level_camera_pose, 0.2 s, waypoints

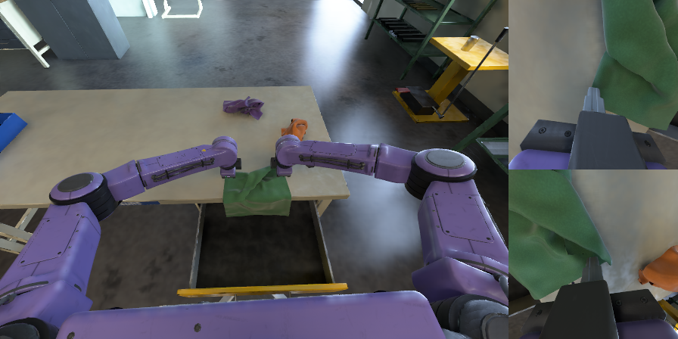R 103 640 456, -1 95 31, -2 -31 95, 0. L -93 639 451, -1 95 31, 2 32 -95, 0. Base. Head -3 54. Camera 1476, 0 81 59, 100 0 0
R526660364499595531498469595000 L477660363499595531502532405000 B500500500 E500500

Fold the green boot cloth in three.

R526662373499595531498469595004 L476662371499595531502531405000
